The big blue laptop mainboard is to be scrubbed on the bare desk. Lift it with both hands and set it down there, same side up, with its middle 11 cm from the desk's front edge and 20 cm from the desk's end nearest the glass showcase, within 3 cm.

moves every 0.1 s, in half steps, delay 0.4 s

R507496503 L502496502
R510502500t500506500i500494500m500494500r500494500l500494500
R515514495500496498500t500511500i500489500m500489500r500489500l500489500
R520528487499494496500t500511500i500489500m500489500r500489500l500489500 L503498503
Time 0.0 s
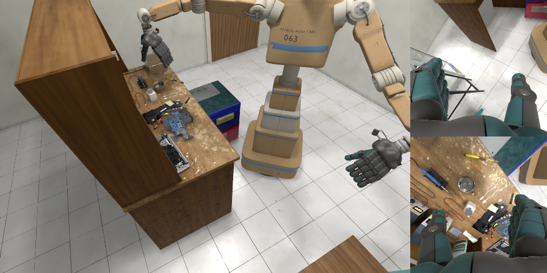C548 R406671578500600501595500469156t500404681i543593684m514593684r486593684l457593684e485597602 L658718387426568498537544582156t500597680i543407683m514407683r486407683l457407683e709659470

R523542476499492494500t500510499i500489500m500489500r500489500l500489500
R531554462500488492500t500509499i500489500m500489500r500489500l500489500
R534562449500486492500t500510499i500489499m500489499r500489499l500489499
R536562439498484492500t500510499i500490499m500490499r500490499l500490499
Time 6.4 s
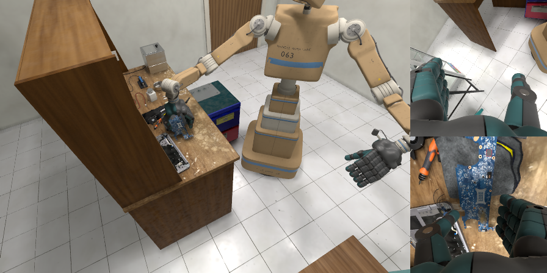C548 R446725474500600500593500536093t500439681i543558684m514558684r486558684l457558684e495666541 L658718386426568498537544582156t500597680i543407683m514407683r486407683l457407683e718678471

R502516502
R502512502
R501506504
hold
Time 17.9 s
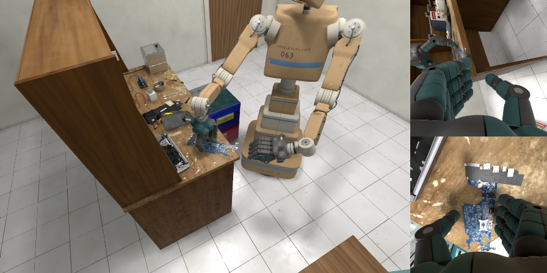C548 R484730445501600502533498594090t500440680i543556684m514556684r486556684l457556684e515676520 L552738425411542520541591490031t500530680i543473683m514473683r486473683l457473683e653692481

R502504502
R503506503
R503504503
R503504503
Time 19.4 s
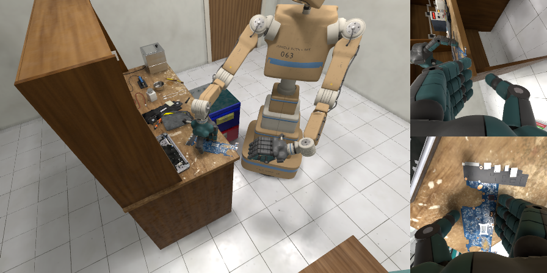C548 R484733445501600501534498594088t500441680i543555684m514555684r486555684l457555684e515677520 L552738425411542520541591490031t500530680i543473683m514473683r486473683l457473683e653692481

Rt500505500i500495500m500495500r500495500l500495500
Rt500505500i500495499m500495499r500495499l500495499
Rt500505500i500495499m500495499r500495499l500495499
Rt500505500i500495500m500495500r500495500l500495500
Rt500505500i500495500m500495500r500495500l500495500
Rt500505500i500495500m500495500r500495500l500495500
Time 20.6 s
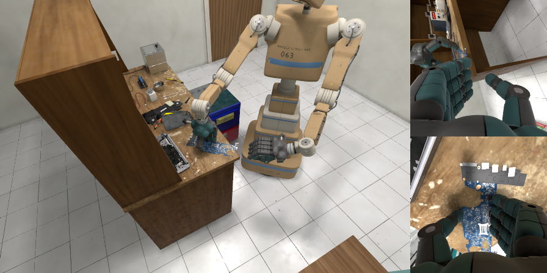C548 R484733445501600501534499594064t500450680i543539683m514539683r486540683l457539683e515677520 L552738425411542520541591490031t500530680i543473683m514473683r486473683l457473683e653692481

Rt500505500i500495500m500495500r500495500
Rt500505500i500495500m500495500r500495500
Rt500501500i500495500m500495500r500495500
Ri500494500m500494500r500499500
hold
Rt500501500
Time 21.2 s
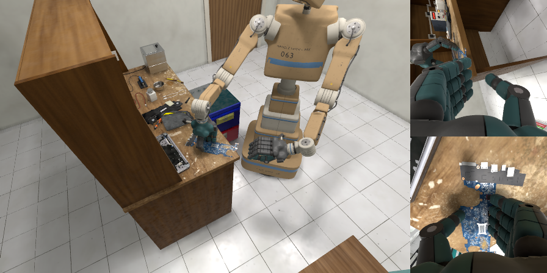C548 R484733445501600502534498594057t500453680i543536684m514536684r486536684l457536684e515677520 L552738425411542520541591490031t500530680i543473683m514473683r486473683l457473683e653692481

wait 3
Ri500499500m500499500l500499500
Rt500505499i500497499m500497499r500497499l500497499
Rt500511499i500494499m500494499r500494499l500494499
Rt500515497i500493498m500493498r500493498l500493498
hold
hold
R510500498
R519500492
R527498484 L497496503501496504500
R533498480 L486498503501492506500
R536498478500502500500 L479498505502490508500
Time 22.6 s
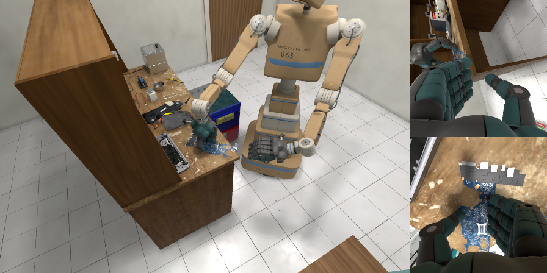C548 R485733444501600501534498594057t500453680i543535684m514535684r486535684l457535684e516677520 L552738425411542520541591490031t500530680i543473683m514473683r486473683l457473683e653692481

R538498477 L475496506500490510500
R536498478 L475496506500492508500
R531498481 L479496505501494504500
R526498486 L480496504500496502500
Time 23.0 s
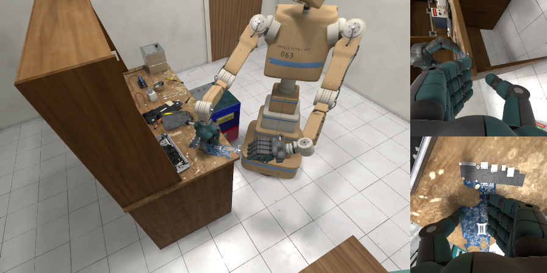C548 R490733440501600501534499594057t500453680i543535684m514535684r486535684l457535684e519677517 L549738425409538517538592493031t500530680i543473683m514473683r486473683l457473683e652693483

R519498492 L481496506
R512498497 L481494506
L483492508
R504498501 L493494506
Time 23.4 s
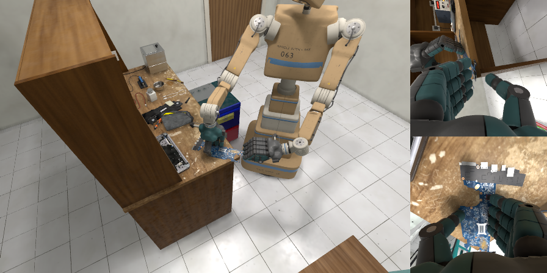C548 R496733435501600501535499594057t500453680i543535684m514535684r486535684l457535684e523676513 L542738425407535512534594495031t500530680i543473683m514473683r486473683l457473683e650692484

hold
hold
hold
hold
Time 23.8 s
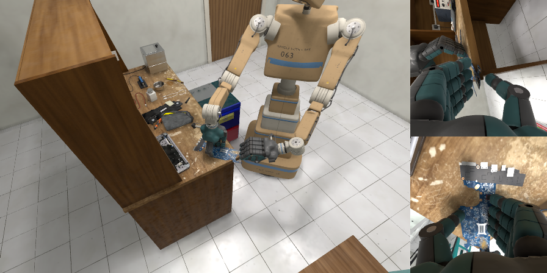C548 R497733435501600501535499594057t500453680i543535684m514535684r486535684l457535684e524676513 L539738426407535512534594495031t500530680i543473683m514473683r486473683l457473683e647690483

hold
hold
L503494505
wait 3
L503490505t500495500i500505500m500505500r500505500l500505500
L505486505
Lt500495500i500505500m500505500r500505500l500505500
Lt500495500i500505500m500505500r500505500l500505500
Lt500495500i500505500m500505500r500505500l500505500
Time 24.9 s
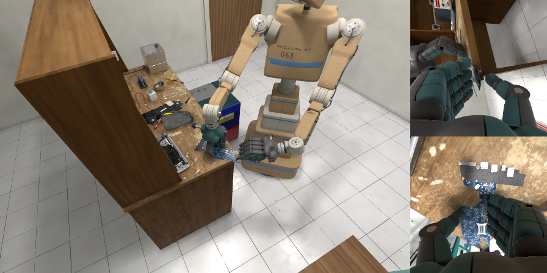C548 R497733435501600501535499594057t500453680i543535684m514535684r486535684l457535684e524676512 L539738426407535512534594495031t500530680i543473683m514473683r486473683l457473683e647690483

Lt500495500i500505500m500505500r500505500l500505500
L503494503t500495500i500505500m500505500r500505500l500505500
Lt500495500i500505500m500505500r500505500l500505500
Lt500495500i500505500m500505500r500505500l500505500
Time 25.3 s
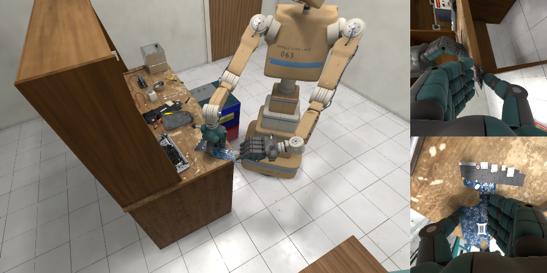C548 R497733435501600501535499594057t500453680i543535684m514535684r486535684l457535684e524676512 L539737426407535512534594495017t500524680i543481683m514481683r486481683l457481683e647691484

Lt500495500i500505500m500505500r500505500l500505500
Lt500495500i500505500m500505500r500505500l500505500
Lt500501500i500505500m500499500r500499500l500505500
Lt500497498i500501499m500501499r500501499l500501499
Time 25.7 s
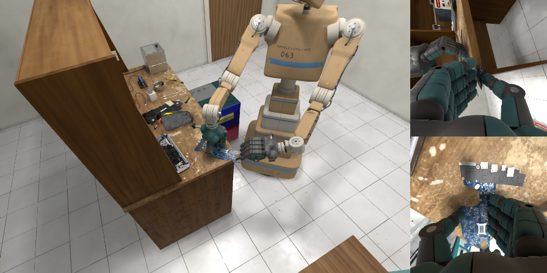C548 R497733435501600501535499594057t500453680i543535684m514535684r486535684l457535684e524676512 L539737426407535512534594495007t500519680i543486683m514486683r486486683l457486683e647691484

Lt500494497i500502498m500502498r500502498l500502498
Lt500491496i500503498l500503498
Lm500503499r500503499
R501496504 L505492503
R501488504 L503484503500504500500
R501474506 L503472505500506498500
R501458506 L501458506500510498500
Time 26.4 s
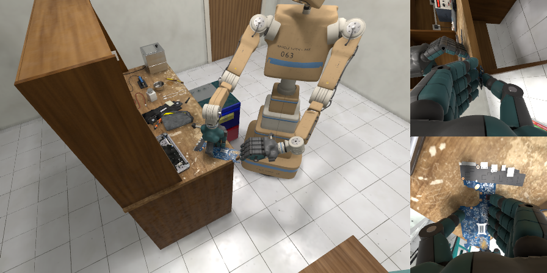C548 R497733435501600501535499594057t500453680i543535684m514535684r486535684l457535684e524676512 L539737426407534512534594495002t500516679i543489683m514489683r486489683l457489683e647691484

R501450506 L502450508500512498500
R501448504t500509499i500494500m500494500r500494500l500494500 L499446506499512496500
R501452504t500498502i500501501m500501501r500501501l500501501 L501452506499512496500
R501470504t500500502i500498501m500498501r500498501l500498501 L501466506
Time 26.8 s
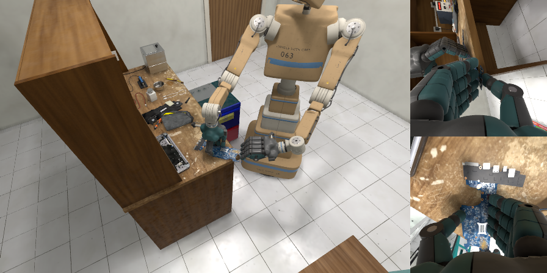C548 R497727435501600501535499594040t500464678i543530682m514530682r486530682l457530682e523676513 L539732426408535517535594493001t500516679i543489683m514489683r486489683l457489683e647690483

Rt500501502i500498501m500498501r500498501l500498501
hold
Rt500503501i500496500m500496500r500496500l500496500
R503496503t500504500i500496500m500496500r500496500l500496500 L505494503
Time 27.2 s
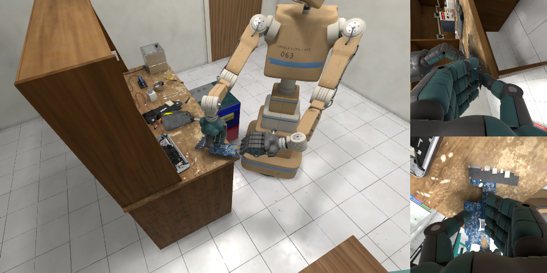C548 R497720436501600501535499594037t500466679i543528683m514528683r486528683l457528683e521673512 L538724427410537522536593490000t500515679i543489683m514489683r486489683l457489683e646687480

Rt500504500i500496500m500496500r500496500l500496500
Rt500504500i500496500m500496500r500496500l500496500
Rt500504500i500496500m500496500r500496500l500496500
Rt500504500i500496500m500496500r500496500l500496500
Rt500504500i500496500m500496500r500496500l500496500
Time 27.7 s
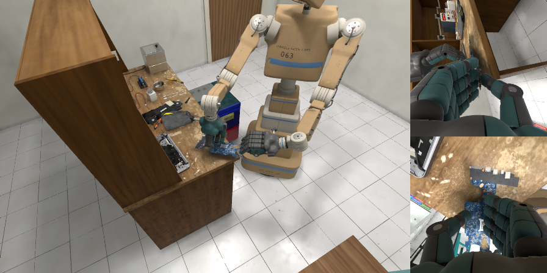C548 R497720436501600501535498594025t500471680i543522683m514522683r486522683l457522683e521673512 L539724427410537523536593491000t500515679i543489683m514489683r486489683l457489683e646687480

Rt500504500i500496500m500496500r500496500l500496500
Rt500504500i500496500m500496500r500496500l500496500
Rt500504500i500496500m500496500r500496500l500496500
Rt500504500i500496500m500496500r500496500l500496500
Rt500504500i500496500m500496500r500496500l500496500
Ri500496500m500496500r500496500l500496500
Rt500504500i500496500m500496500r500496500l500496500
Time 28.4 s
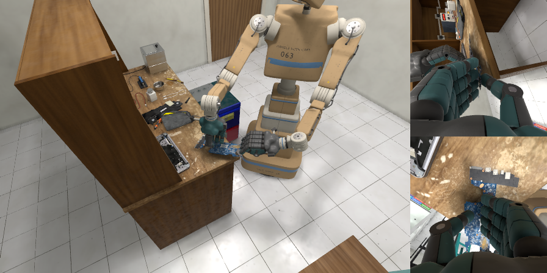C548 R497720436501600501535498594008t500478680i543512683m514512683r486512683l457512683e521673512 L539724427410537523536593491000t500515679i543489683m514489683r486489683l457489683e646687480

Ri500496500m500496500r500496500l500496500
Rt500504500
Rt500499500i500508500m500508500r500508500l500508500
R507496503498500498500t500493500i500514500m500514500r500514500l500514500
R511496502497502497500t500487500i500517500m500517500r500517500l500517500
R510496500497502497500t500483500i500519500m500519500r500519500l500519500
R510496500497500497500t500480500i500519500m500519500r500519500l500519500
